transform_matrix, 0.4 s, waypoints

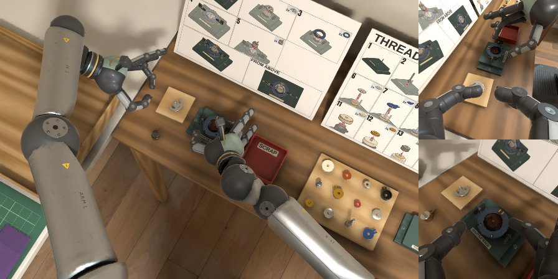R 555 295 71, 58 50 -64, 67 -74 2, 61, tips 0 -42 145, 23 101 131, 0 37 146, -23 101 131. L 565 460 124, 17 -81 -57, -98 -19 -1, 15, tips 0 17 129, 23 -103 129, 0 -15 130, -23 -103 129. Camera 158 119 1271, 29 14 -95, 40 -91 -1
right matrix: 0.466 0.667 0.582 0.555 0.440 -0.745 0.502 0.295 0.768 0.022 -0.640 0.071; gripper: 0.061; thumb: 0.000 -0.042 0.145; index: 0.023 0.101 0.131; middle: 0.000 0.037 0.146; ring: -0.023 0.101 0.131
left matrix: 0.100 -0.981 0.166 0.565 -0.561 -0.194 -0.805 0.460 0.822 -0.012 -0.569 0.124; gripper: 0.015; thumb: 0.000 0.017 0.129; index: 0.023 -0.103 0.129; middle: 0.000 -0.015 0.130; ring: -0.023 -0.103 0.129

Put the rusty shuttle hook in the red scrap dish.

right matrix: 0.459 0.678 0.574 0.572 0.448 -0.735 0.509 0.300 0.767 0.023 -0.641 0.054; gripper: 0.064; index: 0.023 0.103 0.129; middle: 0.000 0.040 0.146; ring: -0.023 0.103 0.129
left matrix: 0.100 -0.981 0.166 0.566 -0.561 -0.193 -0.805 0.460 0.822 -0.012 -0.569 0.124; thumb: 0.000 0.018 0.129; middle: 0.000 -0.015 0.131
